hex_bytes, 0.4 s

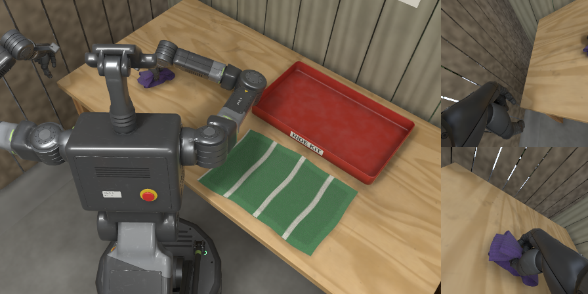R -246 1151 1187, -1 100 0, -50 -1 87, 0, tips 15 45 122, 15 74 124, 6 44 72, -10 40 63, -21 40 57. L -591 1039 1115, 0 100 0, -2 0 -100, 24, tips 15 -20 124, 15 -73 125, 7 -44 74, -10 -40 66, -21 -39 59. Base. Camera 1968, 0 80 60, 100 0 0

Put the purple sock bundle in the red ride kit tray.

8007F97C2800800800FFD7FF8128038017F27FF7FF80D7E18018067C980680D7DE800800800800800800C0D800800800800800800800800800800800800800800800800800800
